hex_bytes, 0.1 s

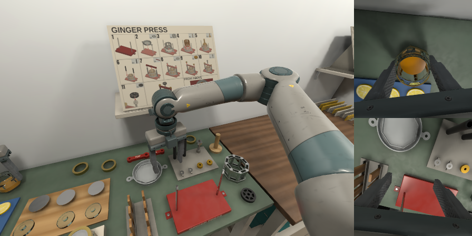R -34 447 371, 0 100 0, 88 0 47, 93. L -725 561 370, 0 100 0, 84 0 55, 68. Base. Head -20 32. Camera 605, 0 54 84, 100 0 0

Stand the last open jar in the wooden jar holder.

80080080080080080045E7287AA7B4803801831884800800800800800
